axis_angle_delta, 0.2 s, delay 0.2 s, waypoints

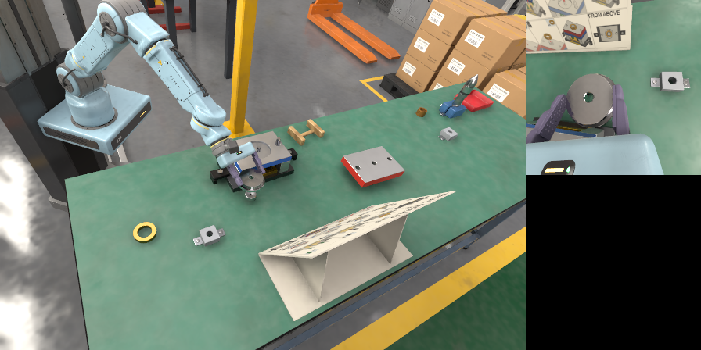R 736 -258 127, 69 -48 -55, -57 -82 1, 69. Camera 855 -786 765, -8 66 -74, 96 26 13

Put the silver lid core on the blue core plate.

position: 0.3 10.4 2.0; rotation: 0.05 -0.03 1.00 12.3; gripper: 5.8
